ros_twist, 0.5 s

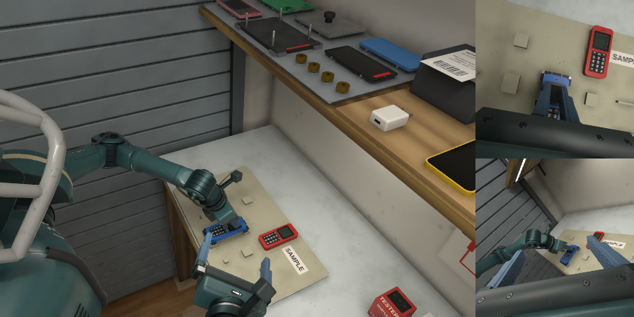R 401 2 278, 46 87 -19, 78 -49 -39, 110. L 494 243 53, 45 4 -89, 8 -100 0, 16. Base. Camera 252 -339 832, 30 70 -65, 93 -37 2

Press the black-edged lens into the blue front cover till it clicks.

right_twist: {linear: {x: 0.000, y: 0.000, z: 0.000}, angular: {x: 0.00, y: 0.00, z: 0.00}}
right_gripper: {position: 0.110}
left_twist: {linear: {x: -0.048, y: -0.004, z: 0.164}, angular: {x: 0.00, y: 0.06, z: 0.00}}
left_gripper: {position: 0.059}
cmd_vel: {linear: {x: 0.000, y: 0.000}, angular: {z: 0.000}}
